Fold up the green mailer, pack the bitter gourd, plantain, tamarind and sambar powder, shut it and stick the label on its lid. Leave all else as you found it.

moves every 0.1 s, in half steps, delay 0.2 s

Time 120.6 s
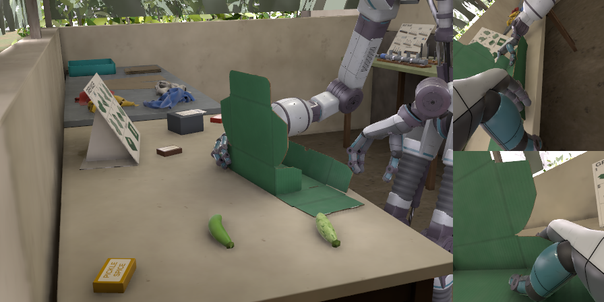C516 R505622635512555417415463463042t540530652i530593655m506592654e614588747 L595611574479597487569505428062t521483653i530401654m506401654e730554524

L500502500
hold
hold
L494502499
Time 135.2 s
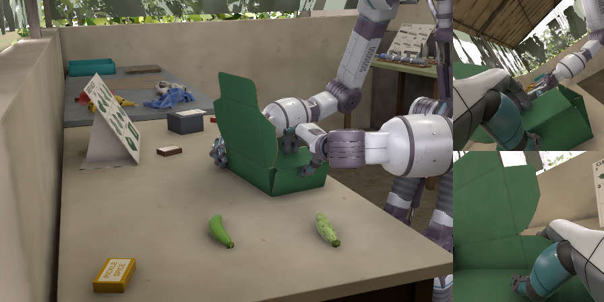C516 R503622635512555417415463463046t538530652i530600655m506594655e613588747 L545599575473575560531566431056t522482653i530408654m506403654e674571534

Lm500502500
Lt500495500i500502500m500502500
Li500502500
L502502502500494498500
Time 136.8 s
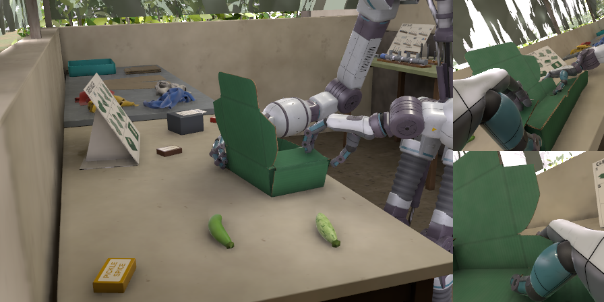C516 R503622635512555417415463463046t538531652i530600655m506594655e613588747 L565599588455584532582552477061t521482653i530402655m506400654e720573540

L478512512492454502500t500492500i500504500m500503500e504566672
L466512504480466494500t500487498i500507499m500505499e469554636
L460516502470480483500t501486498i500510499m500505499e443542594
L463518499463484475500t500494499i500504500m500502500e426538581
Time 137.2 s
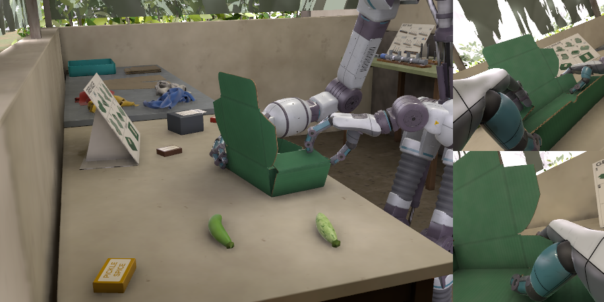C516 R504622635512555417415463463046t538531652i530600655m506594655e613588747 L564599591446582516584554504058t522480653i530403655m506400654e727589574

L470516502459482469500t500500501i500501500m500502500e419534589
L480514504461478467500t500500501i500501500m500502500e421526566
L486516503465478466500i500502500m500503500e426514520
L500518492476498472500t500499500i500501501m500501501e456500451
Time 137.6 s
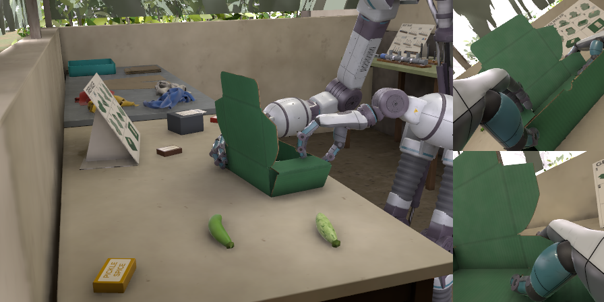C516 R503622635512555417415463463046t538531652i530600655m506594655e613588747 L558602590457590490590543505044t522471652i530409654m506405654e714596593

L517520481488526478500t499503500i500500501m500501501e493482389
L519522470499544484500t499509500i500496500m500497500e514464349
L510520466504550489500t499505500i500504500m500501500e509450335
L500518465508554490500t500505500i500507500m500498500e500434329
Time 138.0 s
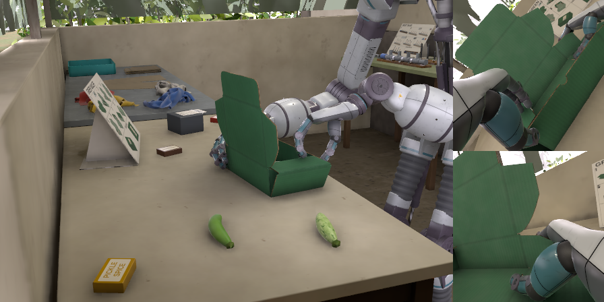C516 R504622635512554417415462464045t539531651i530600655m506594655e613588746 L559601591471592473595530498046t522471653i530403655m506407655e706596586

L494516467510556490500t500500501i500503500m500501500e488420329
L485516466512556490500t500500501i500500499m500501500e471412339
L475516464515554493500t500495500i500503500e457412358
L462516458515548495500t498494499i500503500e443422385
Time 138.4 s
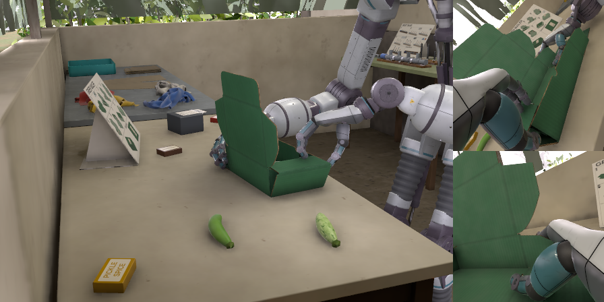C516 R504622635512555417415462463045t538531651i530600655m506594655e613588746 L560601586465593488589528463055t521478653i530397655m506407654e708584553

L449516457516544497500t496494498i500504500m500499501e431436415
L442516462518542497500t495494499e422456446
L439516469518542499500t495493499i500503500m501500501e416476473
L442518472519548494500t495492499i500504500m501502501e397492493
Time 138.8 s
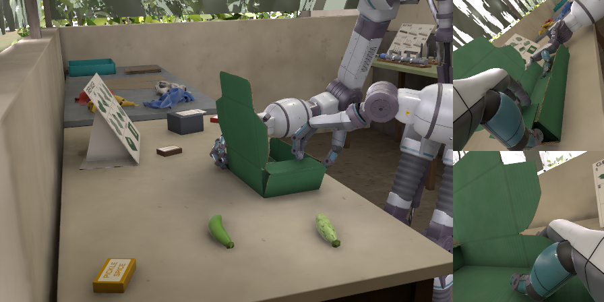C516 R504622635511555417415462464044t538532651i530600655m506594655e613589746 L555602580465593508572532438050t527474653i530400655m505408653e699569529

Ri500499500 L445518476521558492500t496491498i500505500m501503501
L446516482517554503500t496490498i500505500m501504501
L449520491510538520500
L462526501502522532500t497490498i500503499m500504500
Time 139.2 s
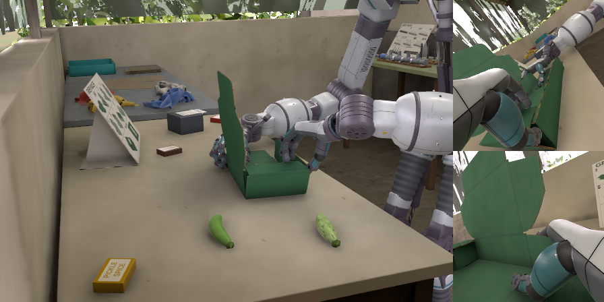C516 R503622635511555417415462464044t537533651i530601655m506594655e613589746 L545602575473591530550540423044t526470653i530404654m505408653e680566526

L475530507495512538500
L486532511495508536500
L492534510496506531500t497491498i500501500
L492536512488502523500t498490499i500503500m501504501
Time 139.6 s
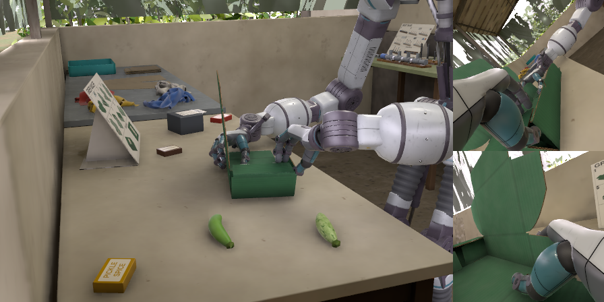C516 R503622635511555417415462464044t536534651i529602655m506594655e613588746 L538603574461584537526549417037t525468652i530409654m506412653e673569531

L490538514478498512500
L491540516462490505500t497498500i500500501m501502501
L488542514449482502500t498500500i500499500m501502502
L490546512445476502500
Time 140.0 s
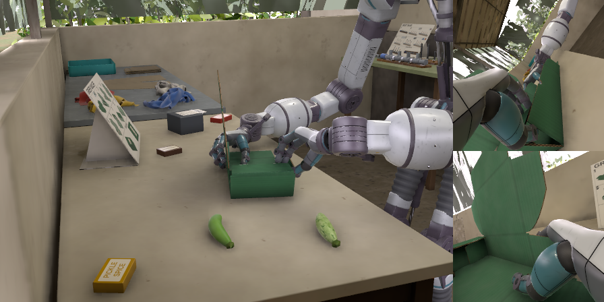C516 R503622635510555417415462464043t536534651i529602655m506594655e614589746 L537604575445578530518546413033t524464652i530409654m505412652e679573534

L491550504450476503500
L489560496458476506500
L488570490467474506500t498489498i500504500m501501506
L487572486476478501500
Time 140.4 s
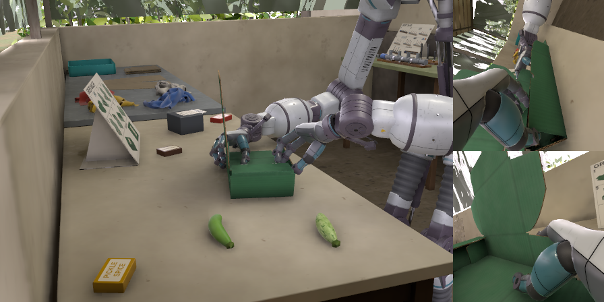C516 R503622636510555417415462465043t536535651i529603655m506594655e614589746 L537604576436577497529520407042t524472653i530405654m505414647e686571531

Lt500486498i500506500
R489508494502500498500 L489508494503502495500t502485498i500506500m503502508
Lt502484497i499507499
R493508493 L485510495499500494500t502483496
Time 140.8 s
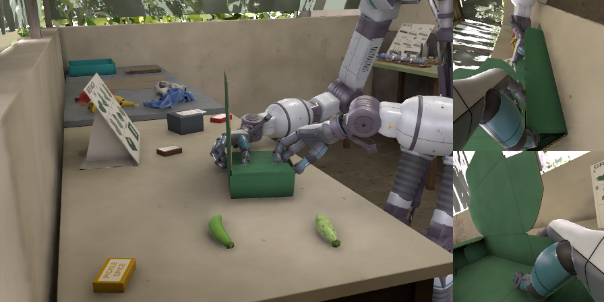C516 R504622636510554417415462465042t535536651i529603655m506594655e614589746 L537605577429568481538514408044t520474654i530404654m503414646e691574535

Rt487491502i500497500 Lt500483496i499504499m501502503
Rm500499500
R502516498 L494516501t499481496i500504500m501502502
hold
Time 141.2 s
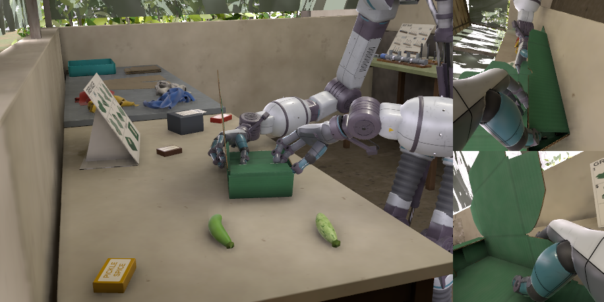C516 R502621635511554417414464465046t534531652i529600655m506594655e613588747 L536603576428568486535518408040t524473654i530409654m505415651e691572532

Rt488493501 Lt499479495i500505499m501502502
hold
Lt498478495i499506499m501503502
Lt499483496i499504499m501503501
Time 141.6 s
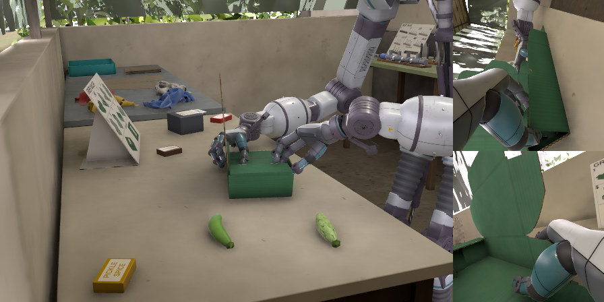C516 R502621635511554417414463465045t533530652i529599655m506593655e613588747 L536603576428568486535518408038t525472654i530411654m505415651e691572532

Lt499494499i500501500m500501500
L496516503497496493500t500501500i500499500m501500500
L502516500506488489500m500499500
L507514495515480483500t500499500
L509512492520480476500t501499500i500499500e499520527
L507510493523486469500t502500500i500498500m501500501
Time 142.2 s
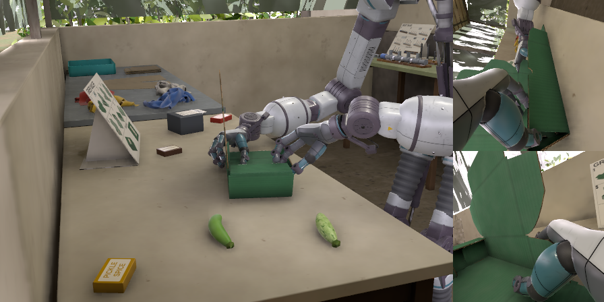C516 R502621635511554417414463465045t533530652i529599655m506593655e613588747 L536603576430570485537519409041t524474654i530411654m504415650e691573534

L507508493525490463500t503504500i500494500m501498501
L504508491525492461500t502502499i500496500m502500501
L502510491525494463500t501506499i500494500m502498501
L502512489526498465500t498502500i500497501m503499502
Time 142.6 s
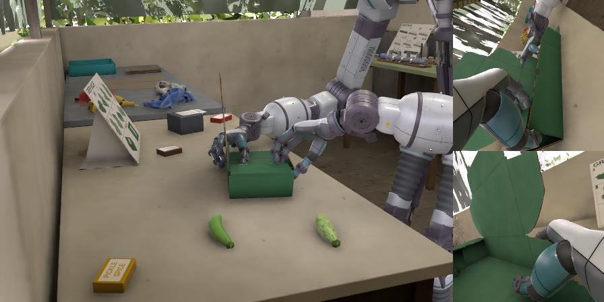C516 R502621635511554417414463465045t534531652i529599655m506593655e613588747 L538603575444583491550525417048t524476654i530407654m503408652e689574536

L502512487524504465500t498505500i499495501m503495503
L499514484520510464500t497502500m504496503
L497516482516514466500t498505500i500495500m504494502
L495516483513516471500t499502500i500498500m504497502
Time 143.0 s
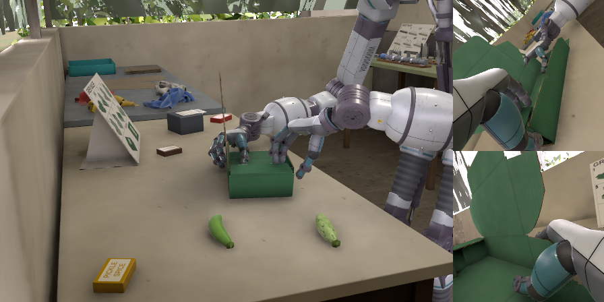C516 R502621635511554417414464465045t534531652i529600655m506593655e613588747 L539602573464593507557528423059t523481654i530401655m504401654e681571533

L495518485506516478500t499505500i500495500m503496501
L493518485501518484500i500497500
L493518485497518486500t500506500i500494500m501496501
L491518485498516488500t500506500i500494500m501496501
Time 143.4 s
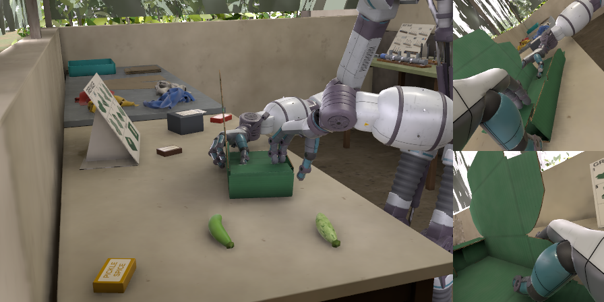C516 R502621635511554417414464465045t534531652i529600655m506593655e613588747 L539602570480596519554527420069t522484653i530396655m507393655e672568530

Lt500505500
L495516497497504493500i500498500
L498516498i500501500
Li500502500m499501501
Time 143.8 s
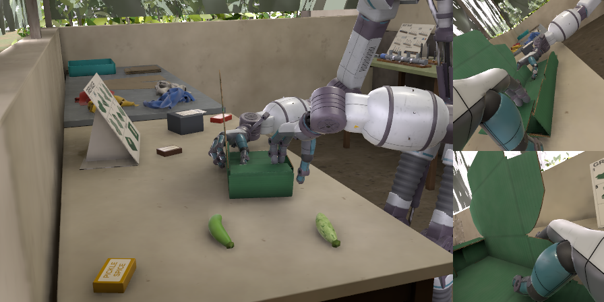C516 R502621635511554417414464465045t534531652i529600655m506593655e613588747 L538602568486597522547526415082t521491653i530389655m509388654e665566530

L498516502497498494500t500499500i500501500m497501501
L500516510499484494500t500497500i500503500m497505501
L504516520503468495500t500496500i500504500
L505516524504458497500m498505501
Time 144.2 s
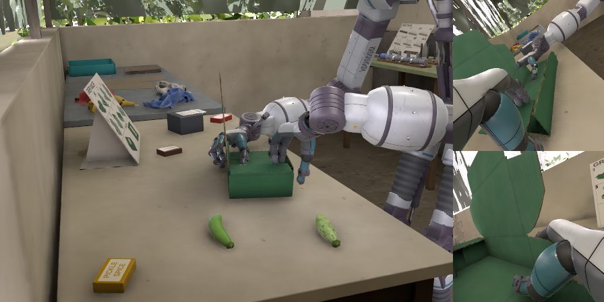C516 R502621635511554417414463465045t534531652i529600655m506593655e613588747 L538602568487597522547526415083t521492653i530390655m509387654e665565530

L505516524504456497500t500497500i500504500m498506501
L502516520504458497500t500497500i500504500
L499516518504460499500t500497500i500504500m499506501
L497514515506464501500t500497500i500504500
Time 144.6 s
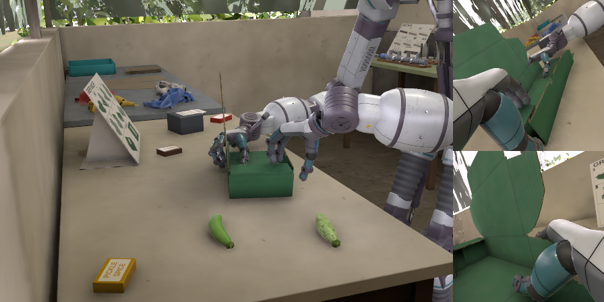C516 R502621635511554417414463465045t533531652i529600655m506593655e613588747 L539602572481596522566529431075t521489653i530394655m507392654e675570532

L496514513509470502500t500497500i500505500m499506500
L495514507509482506500t500497500i500505500
L494514503510492508500t500495500i500505500m499506500
L494512499510502512500i500505500m499508501
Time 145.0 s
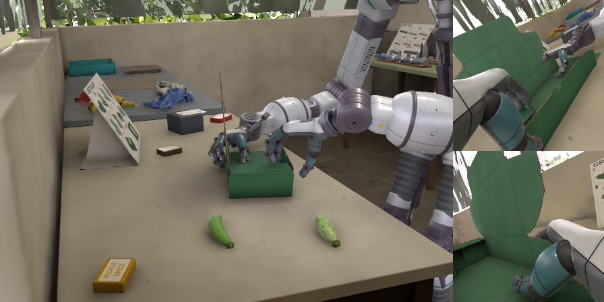C516 R502621635511554417414463465045t534531652i529600655m506593655e613588747 L539602576473594522580535451066t521485653i530400655m507397654e684575537

L495510497513506516500i500505500m499504501
L495508495508506511500t500497500m500505500
Lt500496500m500504500
Lt500496500
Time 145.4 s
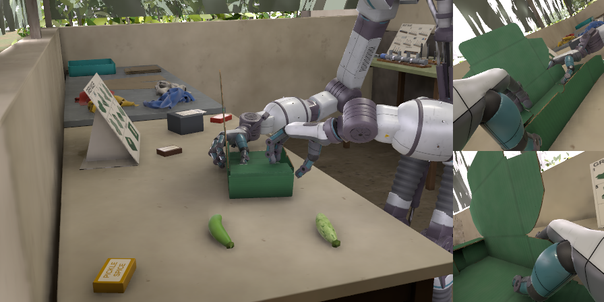C516 R502621635511554417414464465045t534531652i529600655m506593655e613588747 L538602577463588530576547455056t521481653i530406655m506404655e688577540

Lt500496499i500505499
Lt500493499i500507499m500502499
L500510500497500493500t500495499i500504499m500502499
L500510500491502487500t499500500i500497500m500501499
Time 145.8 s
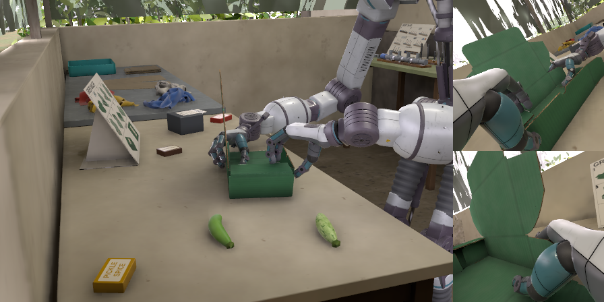C516 R502621635511554417414463465045t534531652i529600655m506593655e613588747 L538602576462587531575549455051t521478653i530408655m506405655e688578540

L500508500491502485500t500506500i500490500m500499500
L502510500491502485500t500504501i500493501m500502501
L502512498489504486500t500506501i500493501m500499501
L501514496490508488500t500502500i500498500m500501501
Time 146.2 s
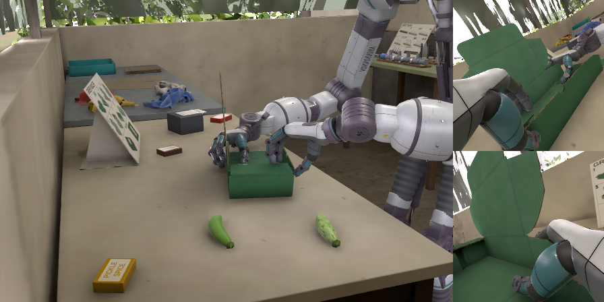C516 R502621635511554417414463465045t534531652i529600655m506593655e613588747 L538602576467590528577543452050t521476653i530409654m506403654e686576538

L500516492492516489500t500505500i500495500m501498501
L500516488494522489500t500501500i500499500m501502501
L497516486494526489500t500504500i500496500m501499501
L497518486492526489500t500502500i500498500m500501501
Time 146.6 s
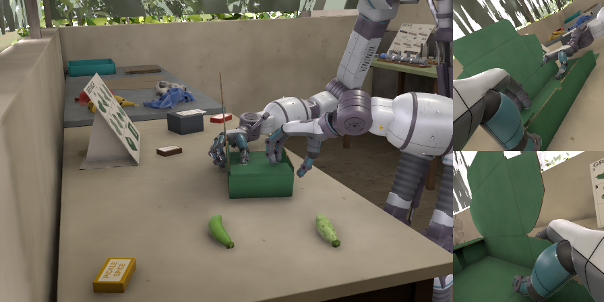C516 R502621635511554417414463465045t534531652i529600655m506593655e613588747 L539602575472593523576536446060t521482653i530403655m505399654e683573535

L497518484492530491500t500505500i500495500m500498501
L495518483492534491500t500502500i500498500m500501501
L492520481493538493500t500504500i500496500m500499501
L488520482493540493500i500498500m501502501
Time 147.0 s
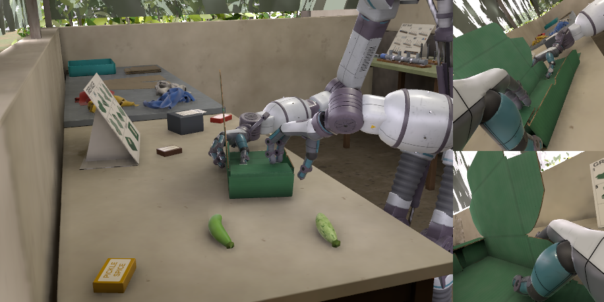C516 R503621635511554417414464465045t534531652i529600655m506593655e613588747 L539602572479595523565531431068t521485654i530399655m506395654e676569531

L484520483495546495500t500505500i500496500m501500501
L479518486499550494500t500501500i500499500m501504501
L478518490501550494500m501505501
L476516492501548496500i500501500m501503501
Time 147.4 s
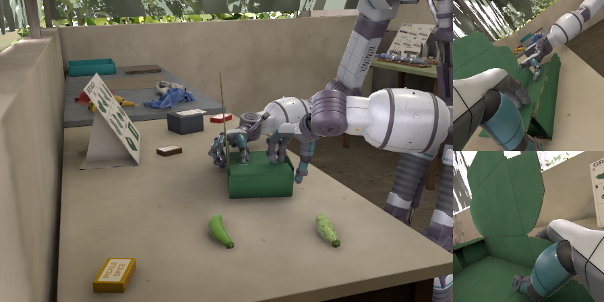C516 R503621635511554417414463465045t534531652i529600655m506593655e613588747 L537602569485595526543530415076t521489654i530394655m506390654e664565530

L477516496501544496500t500497500i500504500m500505501
L480516500499540496500t500496500i500505500m500505500
L482514501499534496500i500505500
L484514503499528494500t500497500i500505500m500505501
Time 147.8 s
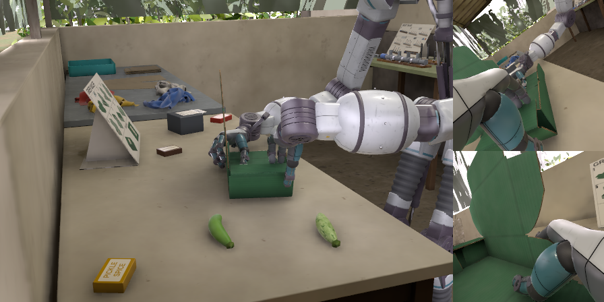C516 R502621635511554417414464465045t534531652i529600655m506593655e613588747 L533603567494594533513534407076t521489654i530394655m506392654e645560533

L486514503501524494500t500497500i500501500m500505501
L488514502501520496500t500497500i500499500m500506501
L491514504502512498500t500497500i500498500
L493512507502506498500t500497500i500499500m500506501
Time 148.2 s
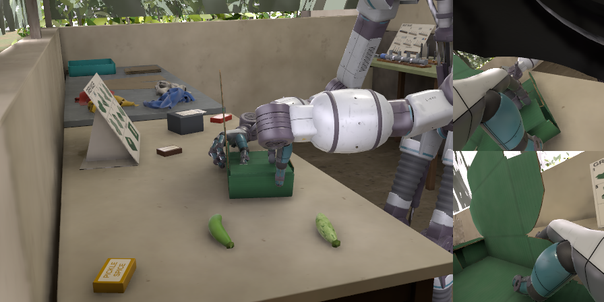C516 R502621635511554417414464465045t534531652i529600655m506593655e613588747 L530603567502593537494537407068t521485654i530398655m506396654e632555537

L495512507502502498500t500497500m500508501
L495512507502498498500t500501500m500511501
L493510505502488498500t500493499i500505500m500501500
L491512506501478496500t501483498i500511499m499503499
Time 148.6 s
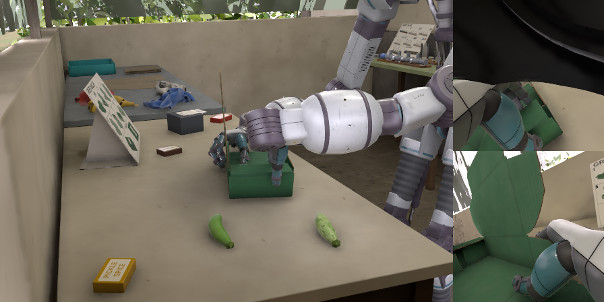C516 R502621635511554417414464465045t534531652i529600655m506593655e613588747 L530603568505591541489541410065t522483654i530396655m506400654e627553539

L489512506497464496500t501474496i500515498m499505498
L489506504496452499500t501479497i500511499e579538479
R502516498501500504500 L489504504494446499500t499487498i500509499m500511499e589538477
L487506505492446500500t500492499i499505500m500507500e584534484
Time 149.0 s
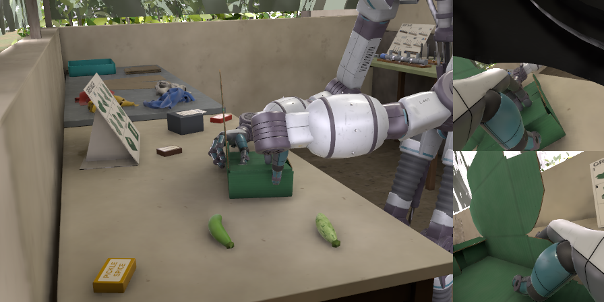C516 R502621635511554417414464465045t534531652i529600655m506593655e613588747 L528603569501591542502542409050t523474653i530406654m506401654e632557539

L485506505492450500500t501497500i499500500m500502500
L483510505491454498500t503497499i500498500m499500500
L481510506491460496500i500497500m499500500
L480510504491464496500t502494499i500499500
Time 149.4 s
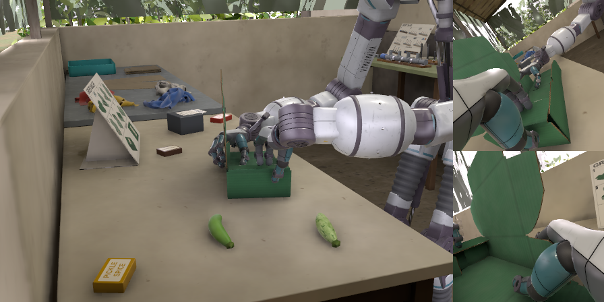C516 R502621635510554417414463465045t533531652i529599655m506593655e613588746 L525603570487592536534538414049t520476653i530410654m507403654e648563535

L480512504493470495500t501493499i500499500
L480512504495478495500t502494499i500496500m499500500
L480514502497492496500t503492499
L480516500500506498500t502496500i500497501m498501501
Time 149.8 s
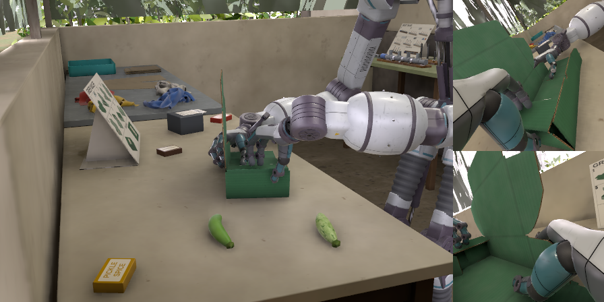C516 R502621635510554417414463465045t533531652i529599655m506593655e613588746 L522602570481594527555534423058t521482653i530407654m507398654e655566534

L481514497502514500500t501498500m499504501
L482514499502518500500i500502501m499505502
L482514499504520499500t500499500i500504500
L481516497504522499500i500505500m499504501
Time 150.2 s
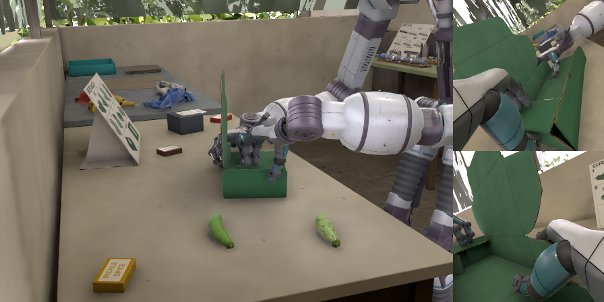C516 R502621635510554417414463465044t534531652i529599655m506593655e613588746 L519603570480594528553535422062t521483653i530403654m507399653e652565535

L483516497502522500500i500501500m499499501
L483516495502522500500t500493500i500503500m499500501
L481516497502524502500
L481516497501526504500
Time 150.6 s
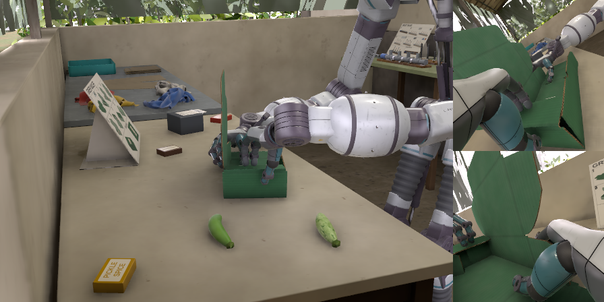C516 R502621635510554416414463465044t534531652i529599655m506593655e613588746 L517603569482592534539539416057t521483653i530408655m507402654e643563537

L481518497501528504500m500501500
L483518497501526504500
R502516498 L485516499498518502500
L492514500
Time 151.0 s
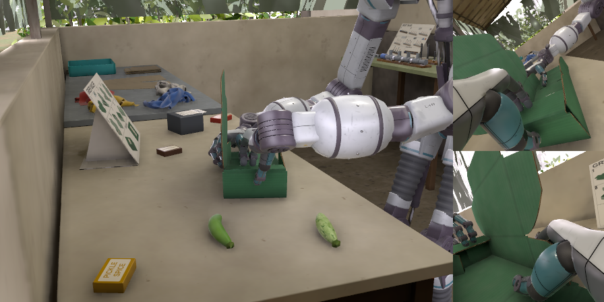C516 R502621635510554417414463465044t534532652i529600655m506593655e613588746 L514603569485590540522543412052t521477653i531406655m506402654e632558541

hold
hold
L486518511486524503500
L477520521477546506500
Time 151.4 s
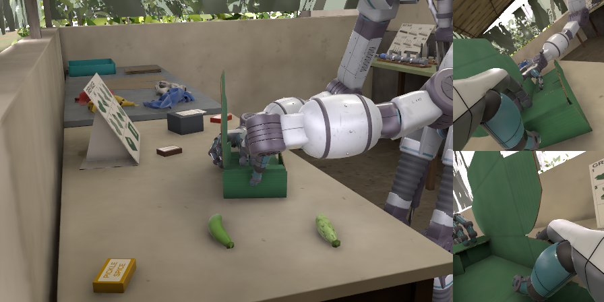C516 R502621635510554416414463465044t534532652i529600655m506593655e613588746 L513604569488590542514544411052t521476653i531405655m506402654e626555543

L476524523470536512500
L483530518470512516500
L490536512475498519500e537524481
L489542508478496523500
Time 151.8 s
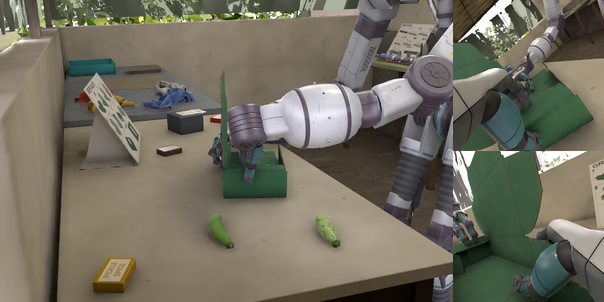C516 R502621635510554416414463465044t534531652i529600655m506593655e613588746 L510603571491593535493535407057t523480653i531402655m506402654e616548546

L485550505483496528500t499493499i499510499m500501500
L483556505485496529500t499492499i499512499
L486548501485496519500m500503500
L486548501t499491499i499513500
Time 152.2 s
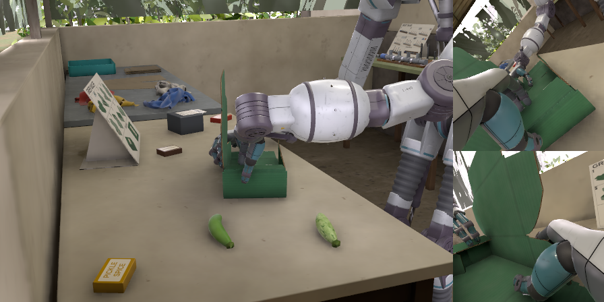C516 R503621635510554417414463466044t533533652i529601655m506593655e614588746 L509603572476593528488526404060t522481653i530400654m506401654e622552542

Lt499490499i500514501
L484548501488496502500t499489499i500515501m500504500
Lt499488499
Lt499487499i500517500
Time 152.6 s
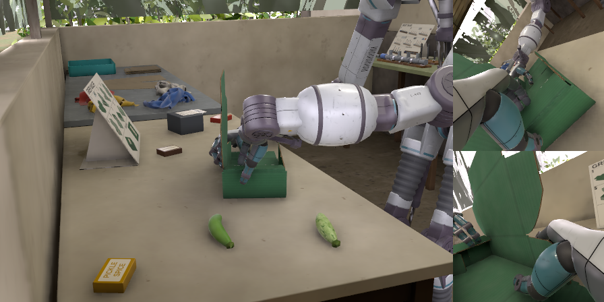C516 R503621635510554416414463466043t533533652i529602655m506593655e614588746 L509604572469591528486525404061t523481653i530399653m506401654e626554541

Rt491489502 L486546503t498487498
Rt490486502i501498500m500503500 L493534505488494502500t498491499i500514500
R495514495t491488502i501494500m500501500 L497522505493492503500t498497500i500508501m500501500
R493514495t490484501i501498500m500505500 L494516503501496494500t498501500i500503501m500499500
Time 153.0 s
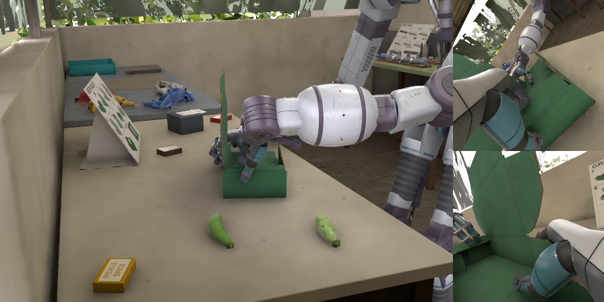C516 R503621635510554416414463466043t533533652i529602655m506593655e614588746 L509603571469591529486526404059t524480653i530398654m506402654e626554541

R495512495t489480501i501502500m500508500 L490512500509502482500i500503501m500499500
Rt486473501i501508500m500511500 L484508499515508473500
Rt484469500i500510500m500510500 L484502499517510472500t500500499m500501500
Rt482467499i500509500 L488500502516508477500t500495500
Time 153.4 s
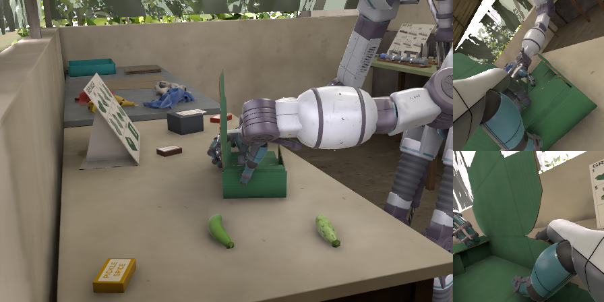C516 R502621635510554417414463465049t534529652i530600655m506598655e613588746 L509603572474591533488531406061t522483653i530400654m505402654e624554542

R506520499t480466497i500503500 L494502503513504485500t500491500i500504500m500502500
Rt478466496i500499500 L497504505511502492500t500489500
Rt476467495 L497506507509500494500t500493500
Rt475469494i500498500 L497504505506500497500t500495499i500505499m500502500
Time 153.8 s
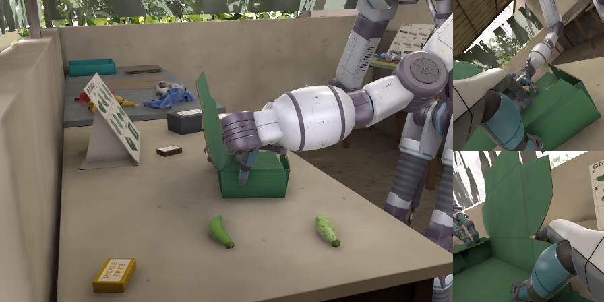C516 R500620634510554416414463466069t533520653i530610655m506608655e612588746 L507603572490588546489545411060t522483653i530401655m505403654e610545549

Rt473468493 Lt499496499i500505499m500503500
Rt479474496m500499500 Lt499495499
Rt488494500i500494500m500497499
Rt491505501i500489500m500494499 L498504502t500494500i500503500
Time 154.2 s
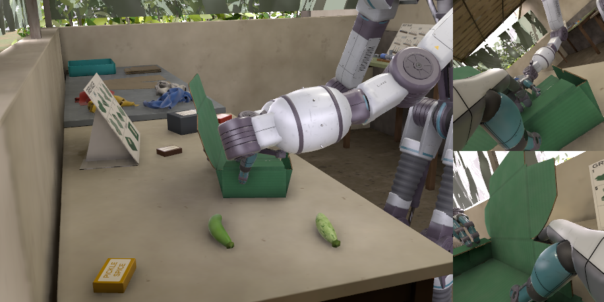C516 R500619634511554416413464466073t531515653i530608655m506608655e611588747 L507603573492586550490549413053t522478653i530404654m506405654e607543552

Rt491510500i500486500m500493499 Lm500502500
Rt489487500i500505500m500503501
Rt487481500i500508500m500505501 Lt500494499i500503500m500502500
Rt485477499i500510500 Lm500502500
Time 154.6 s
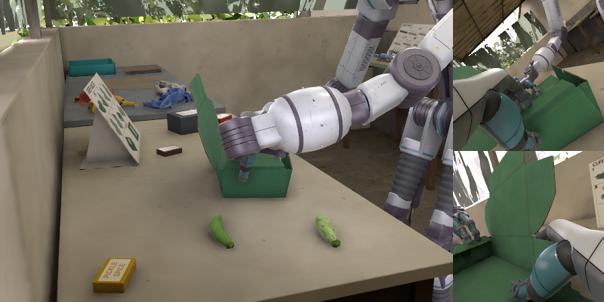C516 R501620635511554417413464465058t534523653i530601655m506603654e612588747 L508603573492587549490549413050t522477653i530406654m505407654e607544551

Rt483476499i500504500 Lt500494499i500503500m500502500
Rt481475498i500500499
Rt479473497 Lt499496500
R508524498t477474497i500497500m500498500 Lt499498500i500501500
